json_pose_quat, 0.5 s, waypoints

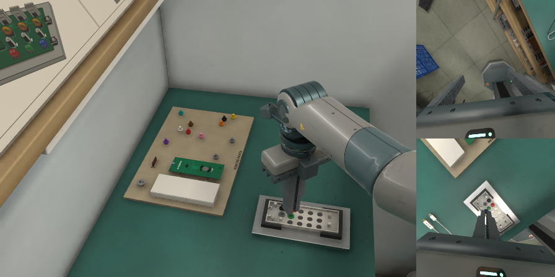R 371 -480 70, -1 -1 -100, -92 39 0, 5. L 414 157 323, 0 0 -100, 0 -100 0, 128. Base. Camera 921 -188 785, -55 -52 -65, -65 76 -5
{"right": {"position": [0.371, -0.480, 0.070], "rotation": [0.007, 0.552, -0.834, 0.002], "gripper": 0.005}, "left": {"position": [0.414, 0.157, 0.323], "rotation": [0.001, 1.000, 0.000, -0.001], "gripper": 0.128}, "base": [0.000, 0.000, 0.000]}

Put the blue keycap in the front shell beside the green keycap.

{"right": {"position": [0.377, -0.470, 0.054], "rotation": [0.005, 0.552, -0.834, -0.001], "gripper": 0.000}, "left": {"position": [0.414, 0.157, 0.324]}}
